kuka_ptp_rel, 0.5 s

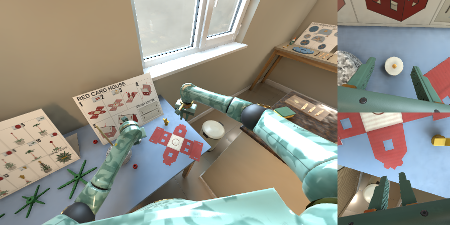R joints 65 22 -74 66 95 -100 -77, 541 -167 75, -1 0 -100, 52 85 0, 20. L joints 17 5 -31 101 30 -112 80, 461 127 48, 40 10 -91, 24 -97 0, 66. Torso joints 411. Base. Camera 121 -11 625, 66 -9 -75, -14 -99 0

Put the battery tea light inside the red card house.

R: PTP_REL {A1 0.01, A2 -0.03, A3 0.00, A4 -0.06, A5 0.00, A6 0.01, A7 -0.02}
L: PTP_REL {A1 0.49, A2 0.82, A3 -1.65, A4 -4.48, A5 -2.27, A6 6.05, A7 -0.81}
